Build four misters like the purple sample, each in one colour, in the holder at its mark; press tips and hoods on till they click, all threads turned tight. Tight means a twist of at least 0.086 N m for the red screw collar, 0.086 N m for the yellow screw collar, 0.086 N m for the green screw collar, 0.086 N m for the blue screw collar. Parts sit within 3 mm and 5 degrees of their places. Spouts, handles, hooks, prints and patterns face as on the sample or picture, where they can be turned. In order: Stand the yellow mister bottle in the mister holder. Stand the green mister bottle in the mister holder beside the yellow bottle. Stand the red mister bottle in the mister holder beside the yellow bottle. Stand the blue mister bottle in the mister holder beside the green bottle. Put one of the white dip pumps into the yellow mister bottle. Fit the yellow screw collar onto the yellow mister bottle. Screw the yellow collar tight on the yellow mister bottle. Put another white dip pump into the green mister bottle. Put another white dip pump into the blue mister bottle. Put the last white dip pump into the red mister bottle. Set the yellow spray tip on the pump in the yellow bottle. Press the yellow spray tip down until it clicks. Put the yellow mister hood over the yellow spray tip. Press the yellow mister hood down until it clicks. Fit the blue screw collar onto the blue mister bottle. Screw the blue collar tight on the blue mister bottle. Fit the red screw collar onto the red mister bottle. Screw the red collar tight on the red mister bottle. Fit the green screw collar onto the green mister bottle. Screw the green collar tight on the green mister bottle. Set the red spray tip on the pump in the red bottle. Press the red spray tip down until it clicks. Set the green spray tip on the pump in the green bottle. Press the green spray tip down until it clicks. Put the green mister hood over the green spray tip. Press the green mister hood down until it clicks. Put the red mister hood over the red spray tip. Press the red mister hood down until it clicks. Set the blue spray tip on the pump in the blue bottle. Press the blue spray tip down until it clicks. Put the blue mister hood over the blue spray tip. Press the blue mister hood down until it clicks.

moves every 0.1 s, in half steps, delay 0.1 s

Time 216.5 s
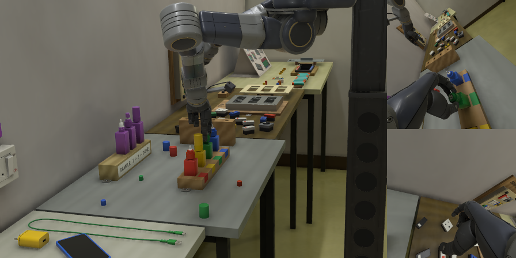C515 R503596777500600500431500572047t515504624i515589625m506543574r490540566l478539560e594516777 L512613666500600498485498401019t516470624i524436625m506437624r490458556l478458551e499521575

L502502499502540499500
L501502497502544499500e501552497
L502502499500566500500
L501502502500592500500e484554549
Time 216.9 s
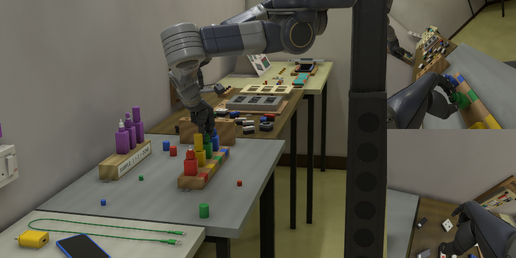C515 R503596777500600500431500572047t515504624i515589625m506543574r490540566l478539560e594516777 L512613665499600499454499411018t516470624i524436625m506437624r490458556l478458551e500531572

L501502502499606498500
L502502499499608498500e475522598
L502502499499608498500
L503502501500608500500e485498610
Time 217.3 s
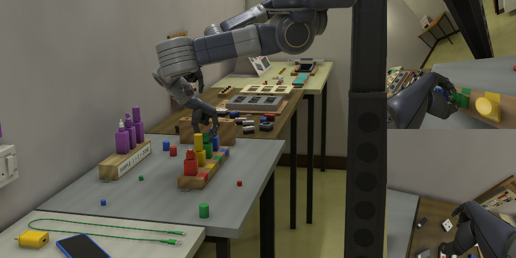C515 R503596777500600500431500572047t515504624i515589625m506543574r490540566l478539560e594516777 L512613666500600499405500469018t516470624i524436625m506437624r490458556l478458551e496540587

L504502501500608500500
L502500499500608500500e499484603
L502502499499608498500
L502502499498606501500e511484587
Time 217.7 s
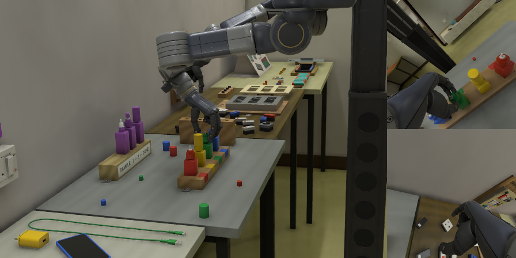C515 R503596777500600500431500572047t515504624i515589625m506543574r490540566l478539560e594516777 L512613666500600500412500547018t516470624i524436625m506437624r490458556l478458551e494538609

L504502499500588500500
L504502499500564500500
L501500497500536500500e505492523
L501500497500514500500
